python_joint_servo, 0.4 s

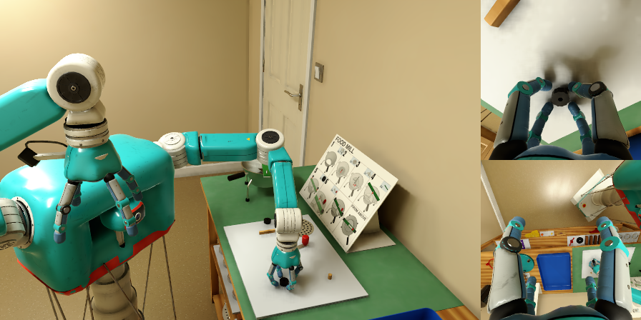R joints 137 62 -89 75 -50 115 138, 412 -236 496, 0 0 -100, 0 100 0, 126, tips 0 -73 123, 72 0 123, 0 72 123, -72 0 123. L joints 84 58 -92 95 -88 68 110, 491 263 26, 0 0 -100, 56 83 0, 37, tips 0 24 123, 27 0 123, 0 -26 123, -26 0 123. Torso joints 363. Base. Camera 892 -527 830, -53 74 -42, 82 58 0
right.servo_j([2.385, 1.079, -1.546, 1.312, -0.870, 2.016, 2.417])
right.gripper.move(0.126)
right.move_thumb(0.000, -0.073, 0.123)
right.move_index(0.072, 0.000, 0.123)
right.move_middle(0.000, 0.072, 0.123)
right.move_ring(-0.072, 0.000, 0.123)
left.servo_j([1.461, 1.014, -1.612, 1.666, -1.536, 1.190, 1.919])
left.gripper.move(0.037)
left.move_thumb(0.000, 0.024, 0.123)
left.move_index(0.027, 0.000, 0.123)
left.move_middle(0.000, -0.026, 0.123)
left.move_ring(-0.026, 0.000, 0.123)
torso.move(0.363)
base.move(0.000, 0.000, 0.000)

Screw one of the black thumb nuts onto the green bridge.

left.servo_j([1.460, 1.014, -1.612, 1.666, -1.537, 1.189, 1.920])
left.gripper.move(0.024)
left.move_thumb(0.000, 0.016, 0.123)
left.move_index(0.021, 0.000, 0.123)
left.move_middle(0.000, -0.020, 0.123)
left.move_ring(-0.018, 0.000, 0.123)
